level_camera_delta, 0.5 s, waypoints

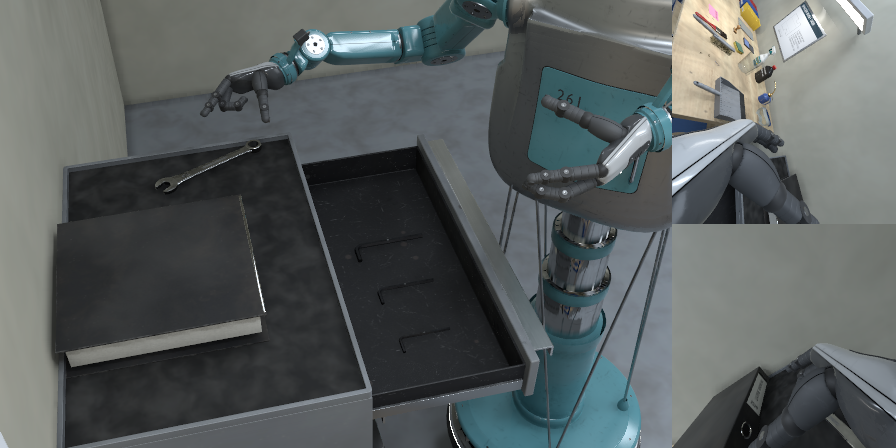R -214 917 1340, -18 25 -95, -98 -1 18, 72, tips 15 -12 123, 16 106 124, 6 44 74. L 249 671 902, -97 -11 24, 26 -44 86, 96, tips 15 12 123, 21 -106 124, 4 -106 125. Camera 2011, -2 67 75, 100 3 0

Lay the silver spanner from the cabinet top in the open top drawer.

R501506515502499493500t500500500i500500500m500500500 L500500500
